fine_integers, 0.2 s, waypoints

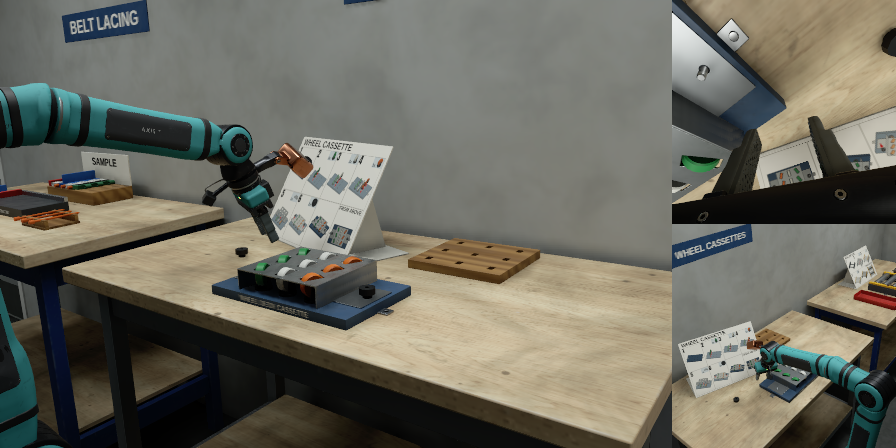R 605 158 92, 39 9 -92, 3 99 11, 48. Camera 89 -1094 420, 47 85 -23, 87 -49 -4
60504,15842,9235,782,27415,1405,4795

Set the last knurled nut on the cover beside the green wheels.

59532,21618,9083,-1917,26824,1686,4795
